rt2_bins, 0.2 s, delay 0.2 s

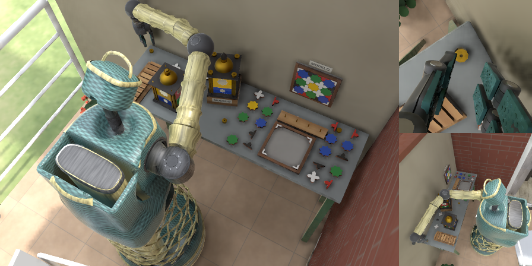R 704 369 100, 8 -11 -99, 65 -74 14, 34. Base. Camera -401 -694 1678, 40 29 -87, 49 -87 -6

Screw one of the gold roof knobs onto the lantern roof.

0 128 128 123 128 128 128 178 128 128 128
